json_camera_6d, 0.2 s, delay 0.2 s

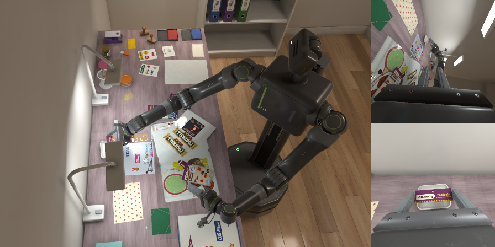R -398 101 1743, -76 48 43, -21 -81 54, 96. L 23 290 1482, -76 -43 49, -13 -64 -76, 20. Camera 1596, 5 -56 -83
{"right": {"position": [-0.398, 0.101, 1.743], "rotation": [-0.615, -0.319, -0.721, -0.210, -0.815, 0.540], "gripper": 0.096}, "left": {"position": [0.023, 0.290, 1.482], "rotation": [-0.639, 0.636, -0.433, -0.126, -0.641, -0.757], "gripper": 0.020}}

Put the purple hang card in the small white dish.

{"right": {"position": [-0.398, 0.100, 1.743], "rotation": [-0.616, -0.319, -0.721, -0.211, -0.815, 0.540], "gripper": 0.093}, "left": {"position": [0.021, 0.291, 1.482], "rotation": [-0.639, 0.636, -0.432, -0.126, -0.641, -0.757], "gripper": 0.020}}
